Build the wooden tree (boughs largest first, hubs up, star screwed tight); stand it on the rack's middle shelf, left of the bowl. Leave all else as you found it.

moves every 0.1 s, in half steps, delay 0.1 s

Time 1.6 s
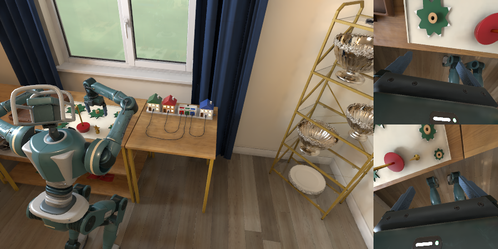C539 R363726551499600500597501475110e428683513 L271752566501600500597499475110e225709508

hold
B501502501
B503508505
B506516510
B509524514
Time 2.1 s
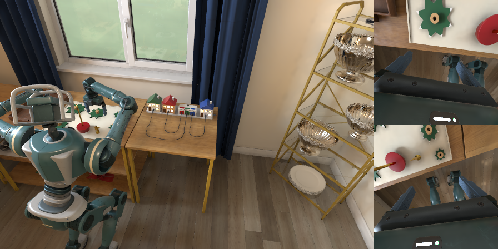C539 R361726552499600500597501475110e426683514 L269752567501600500597499475110e224709509

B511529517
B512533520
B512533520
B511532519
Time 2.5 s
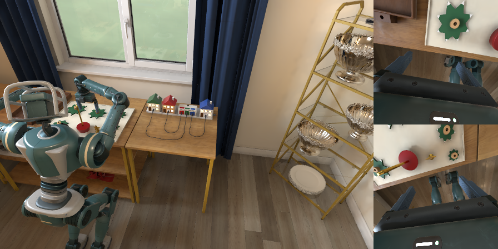C539 R344726560499600500598501481110e413683524 L252752570501600500598499480110e211709510

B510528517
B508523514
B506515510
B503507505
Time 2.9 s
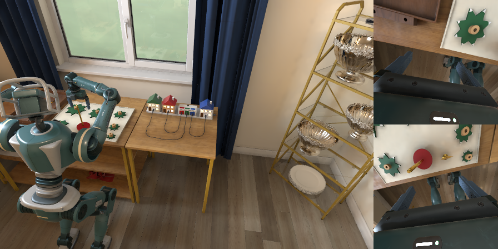C539 R329726567499600500599501485110e399683535 L236753572501600500599499485110e197709510

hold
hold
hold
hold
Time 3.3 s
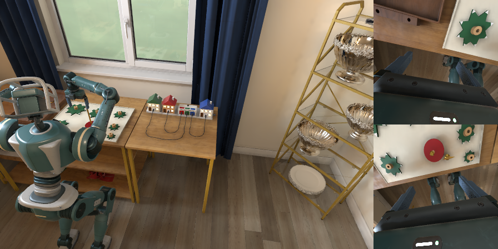C539 R328726567499600500599501486110e396683536 L235752572501600500599499486110e195709510

R510514502500490500460
R521528502499480498460
R525536502499472498460
R525536502500466500460
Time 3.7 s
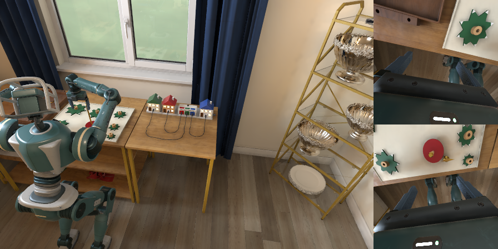C539 R331730568500600500600500495094e398684537 L235752572501600500599499486110e196709510

R523536503500460500460
R525536502500460500460
R523536503500460500468
R523536503500460500500
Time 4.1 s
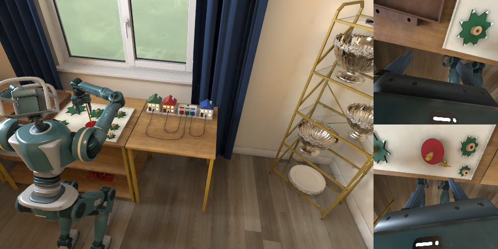C539 R336738568500600500597500523058e404690538 L235752572501600500599499486110e195709510

R522536501499460498500
R522536501499462498500
R521538502500460500500
R521538504500460500500
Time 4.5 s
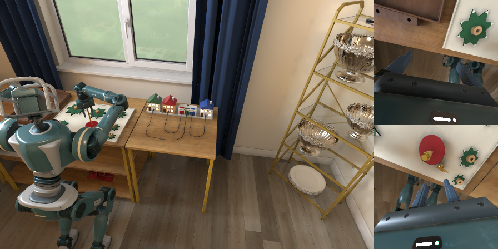C539 R340745568500600500587500549040e408695538 L235752572501600500599499486110e195709510

R519538503498460501500
R518538505500462500500e514518498
R513540505500462500500
R511538504500462500500
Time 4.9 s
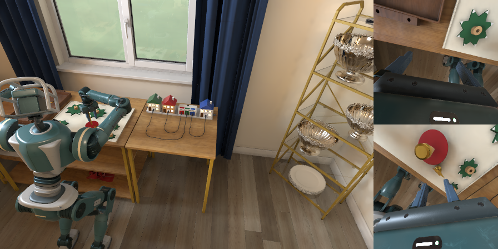C539 R344753569500600500569500572040e412700537 L235752572501600500599499486110e195709510

R506540504500468500500
R503538503500478500500
R501524502500488500500
hold
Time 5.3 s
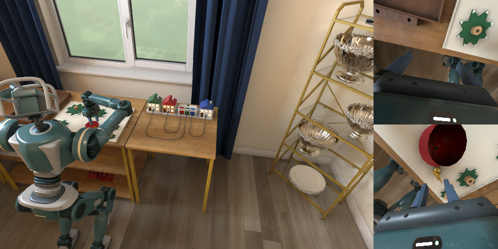C539 R346761570500600500553500585040e414705538 L235752572501600500599499486110e195709510

hold
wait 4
R501516502
R501532506
R502544505
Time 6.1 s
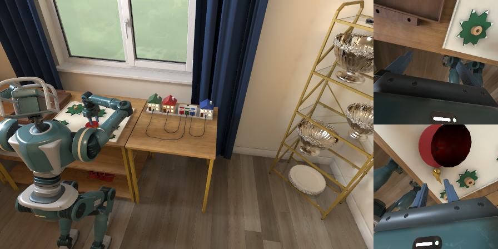C539 R346762570500600500552500585040e414706538 L235752572501600500599499486110e196709510

R502546504
R501546502
R501544502
R500538500
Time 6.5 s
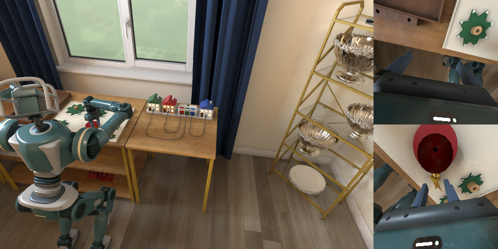C539 R346772571500600500553500585040e414711538 L235752572501600500599499486110e196709510

R500532500
R500518500
hold
hold
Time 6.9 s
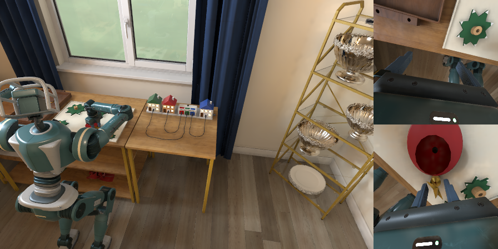C539 R346778571500600500553500585040e413714539 L235752572501600500599499486110e195709510

R500500500500500500460
hold
hold
hold
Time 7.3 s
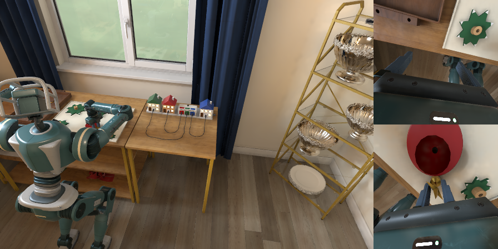C539 R346778571500600500553500585023e413714539 L235752572501600500599499486110e196709510

hold
hold
R502496499
R506478499
R514458498
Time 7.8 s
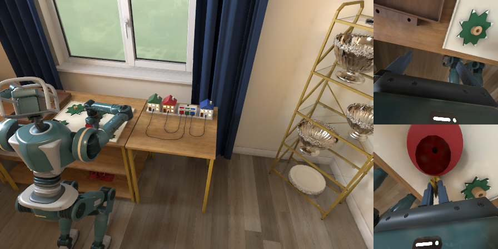C539 R346778571500600500553500585012e413714539 L235752572501600500599499486110e195709510

R535438495
R552432494e546474475
R538454496e536506482
R514484498e510542498
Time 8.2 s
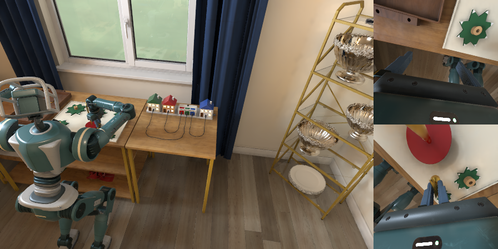C539 R353767570500600501553500585012e420709535 L235752572501600500599499486110e196709510

Re499552503
Re495550502
R515488500502506505500e517540488 L506502508502502499460
R541464499508514514500 L517506528504502500460
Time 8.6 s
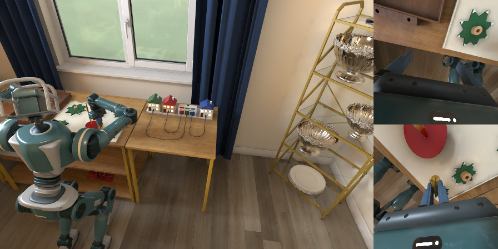C539 R355765570500600500553500585012e421718535 L235753572501600500599499486110e196710510

R564452495514520520500 L529514549509508500460
R568452496516522521500 L539520566519516498460
R569452497518524520500 L545520576526522495465
R571454497518524520500 L548520577527522492500
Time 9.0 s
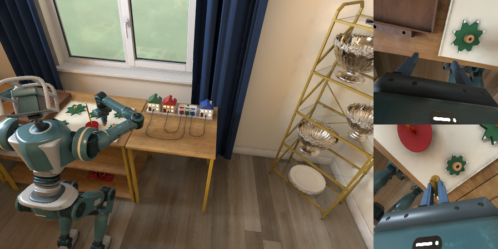C539 R366757570488599510563500578012e434720525 L240755581502600507598500480078e198706516

R573456496518522520500 L548520577527522492500
R573458498520522520500e561506416 L549520579528522489500
R573460498522522519500e553508413 L551520578528524489500e518502531
R575460497522524519500 L551520578527524488500e518502529
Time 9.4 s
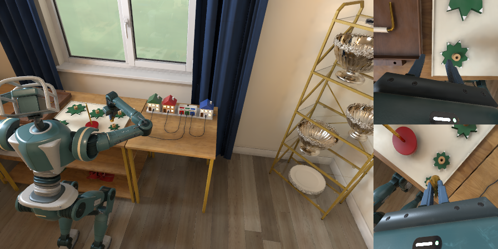C539 R381747569477594526575500566012e448719508 L250759597510596525593500464052e202706523

R578460498523524516500 L550518576527522488500e518504531
R580464497522522514500 L549520574527522486500e522508534
R581464499524522513500 L552520575526524484500
R581464499524522513500 L552520575525524482500
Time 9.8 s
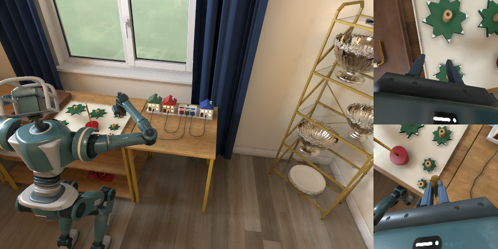C539 R397739568472585545585500553012e457719488 L261764613523589539586500449052e206706530

R565470499520518511500 L542516564522518486500
R541482499511510506500 L529512544515512489500
R519492498503504503500 L519506529510508493500
R511494500 L517506523508508494500
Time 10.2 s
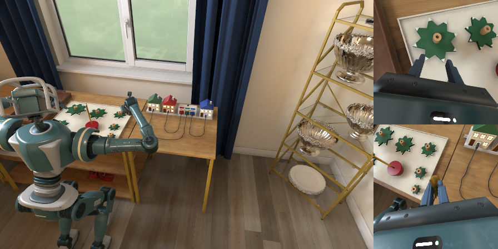C539 R411733568473576560591500542012e459717472 L269767626537580547579500438052e211710536

R509494500502502499500e499518503 L517506523508508494500e503508507
R511494500503504501500e498536505 L515506524507506492500e510508513
R516500497e497544503 L518508525506506495500
R514500498501504502500e498528501 L520514526503506497500
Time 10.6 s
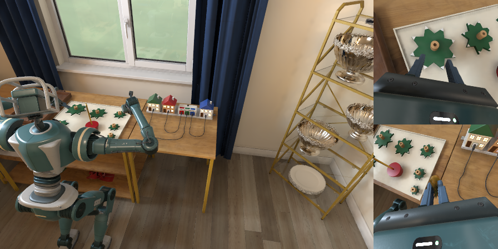C539 R413732567473575561592500540012e459720472 L273768631544575550575500434052e214712539

R506498499e499506498 L520512526503504497500
L512508517
hold
hold
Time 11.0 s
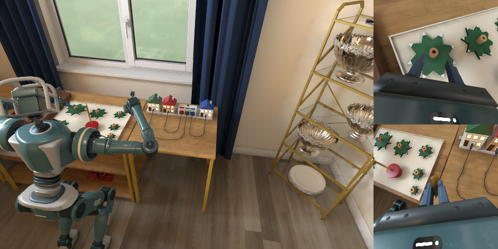C539 R415732567474574562592501538012e459723472 L276771635547573550573500432052e218715543

hold
hold
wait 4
R495496502500498500500e498514514
R493496503e496520520
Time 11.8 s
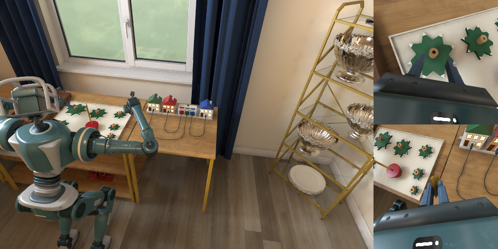C539 R415732567474574561592501538012e459723472 L276771635546573550573500432052e218715543

R495498502502498499500
R498500501
hold
L501500502500500500492
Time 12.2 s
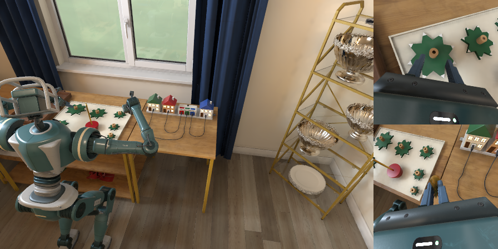C539 R414731568473574562592500540012e459725474 L276771635546573550574500432052e218715543

L503510507
L507524516
L512534521
L515534524
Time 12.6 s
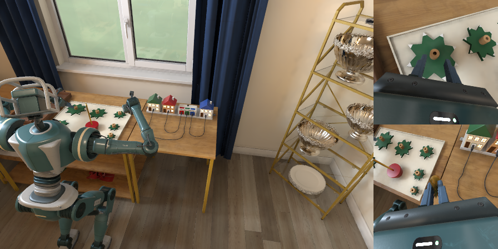C539 R414731568473574562592500539012e459725474 L277774638546573550573500432044e219716544

L516530521
L517526519
L512516512
hold
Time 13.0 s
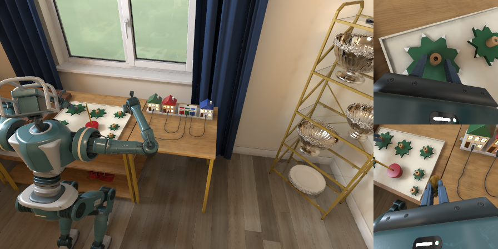C539 R414731568473574562592500540012e459725474 L281780642546573550573500432044e225720548

L498500501
L498500501500500500474
hold
hold
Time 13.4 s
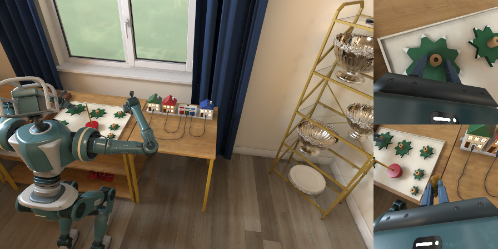C539 R414731568473574562592500540012e459725474 L281781642546573550574500432038e226721549

hold
hold
hold
hold
L505486496
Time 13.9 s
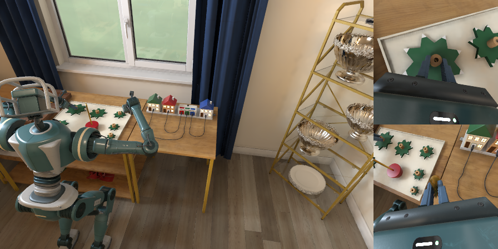C539 R414731568473574562592500540012e459725474 L281781642546573550574500432026e226721549

L508464490
L517438479
L526422466e480448485
L536416458
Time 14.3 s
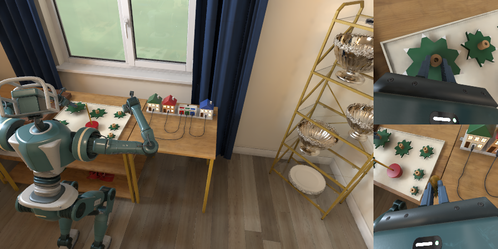C539 R414731568473574562592500540012e459725474 L283772639546573550574500432026e224717548

L540414453500498500500
L542418452
L543418450
L545420449500500500500e497454488
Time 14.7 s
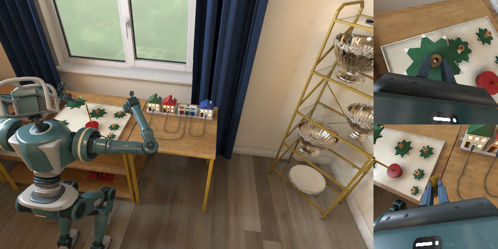C539 R414731568473574562592500540012e459726474 L292754629546573551574500433026e220706544

L545420449e502452490
L546420451
L547420448500500500500
L549422447500498500500
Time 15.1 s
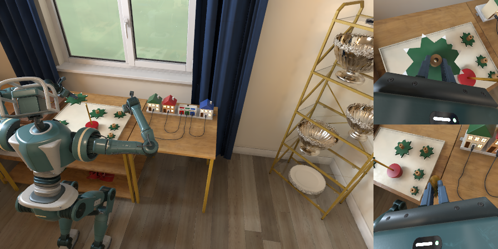C539 R414731568473574562592500540012e459726474 L301738619546573551574500433026e220697542

L549424447
L551430444e520454495
L558442439
L563460434500500500500
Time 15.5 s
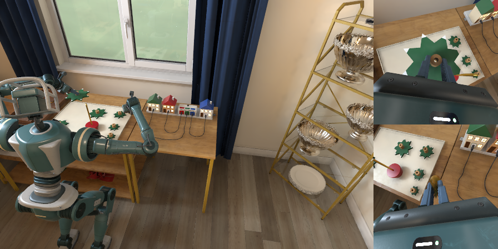C539 R414731568473574562592500540012e459726474 L312722607545573551575500434026e223689541

L568476428500498500500
L567490426
L568500428e540464506
L556508440
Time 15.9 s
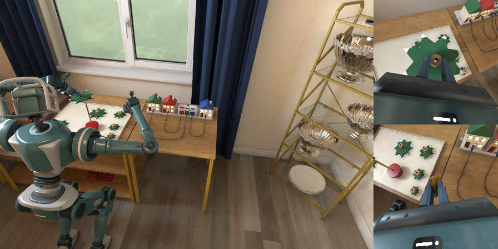C539 R414731568473574562592500540012e459726474 L326718592545573552576500435026e229681541

L539514456
L520512476
L507506492
hold
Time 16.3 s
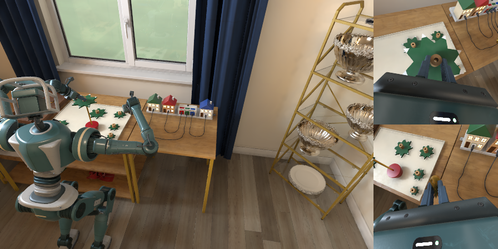C539 R414731568473574562592500540012e459726474 L333720584545573551576500434026e235677542

L500500500
hold
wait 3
L501504502
L501510502
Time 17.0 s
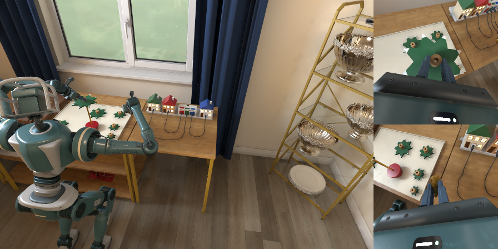C539 R414731568473574562592500540012e459726474 L333720584545573551575500434026e235677543

L501512502
L500512500
L500510500
L500510500
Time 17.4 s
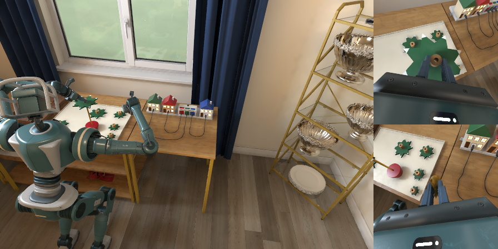C539 R414731568473574562592500540012e459726474 L333723584545573551575500434026e235678543

L500510500
L500512500
L498510501
L498510501
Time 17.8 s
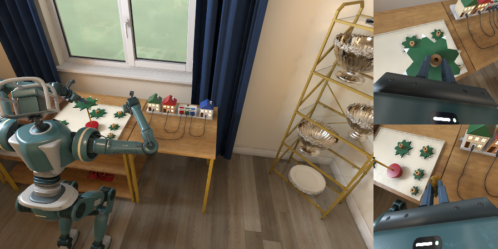C539 R414731568473574562592500540012e459726474 L333725584545573551575500434026e235679544

L500510500
L502510499
L501510497
L499510498
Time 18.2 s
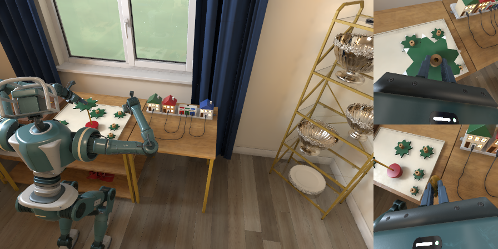C539 R414731568473574562592500540012e459726474 L333727584545573551575500434026e235679544

hold
hold
hold
L500522500e503500503
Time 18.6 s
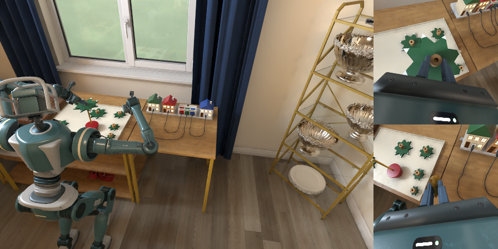C539 R414731568473574562592500540012e459726474 L333728584545573551575500434026e235680545

L500546500
L500570500
L500582500
L500588500
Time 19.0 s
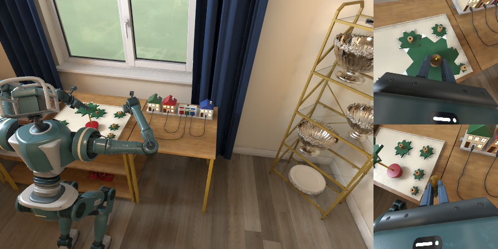C539 R414731568473574562592500540012e459725474 L333739584545573551576500434026e236683547

L499592498e513542523
L500588500
L500588500
L500578500
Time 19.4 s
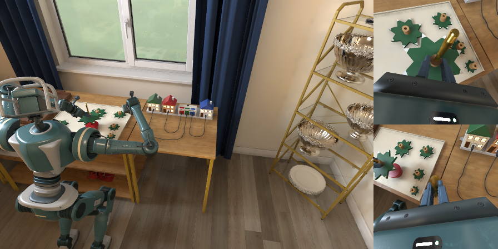C539 R414732568473574562592500540012e459726474 L333758584545573551576500435026e238692552

L500564500
L499548498e504528509
L500532500500500500514
L502516499
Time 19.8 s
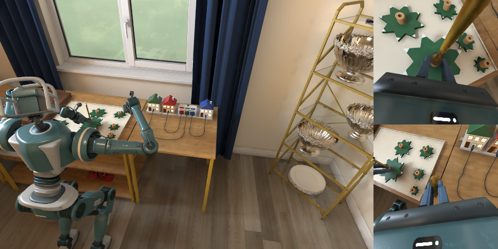C539 R414731568473574562592500540012e459726474 L333770584545573551576500435026e239701555

hold
L499500498
L497496497500500500511
L487486491
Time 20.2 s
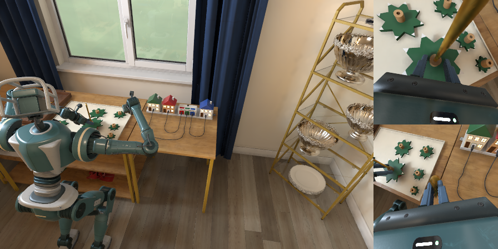C539 R414731568473574562592500540012e459726474 L333772584545573551576500435045e240703555

L474472486
L449460490500502500500
L429458503
L428472535500504500500e435476453
